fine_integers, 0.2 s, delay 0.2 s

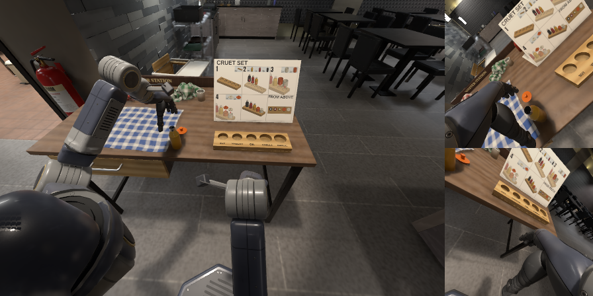R 359 50 854, 0 0 -100, 100 0 0, 96, tips 15 -12 123, 21 106 124, 4 106 125, -13 107 122, -28 104 102. L 509 398 961, -1 0 -100, -99 -13 1, 96, tips 15 12 123, 21 -106 124, 4 -106 125, -13 -107 122, -28 -104 102. Base. Head 20 46. Camera 108 30 1324, 65 24 -72, 34 -94 0
35912,4991,85392,-22210,-22213,43,9600,1492,-1201,12307,2112,10562,12425,393,10631,12533,-1256,10666,12164,-2816,10434,10224,50862,39754,96132,23569,-20713,-168,9600,1503,1201,12308,2110,-10567,12423,399,-10621,12530,-1255,-10689,12155,-2815,-10438,10222,0,0,0,3516,8009

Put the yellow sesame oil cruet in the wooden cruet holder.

35884,4991,85395,-22209,-22214,26,9600,1492,-1200,12307,2113,10562,12425,393,10631,12533,-1256,10666,12164,-2816,10434,10224,52456,40127,96208,23809,-20492,-76,9600,1503,1202,12308,2110,-10567,12423,399,-10621,12530,-1255,-10689,12155,-2815,-10438,10222,-3,0,0,3513,8010
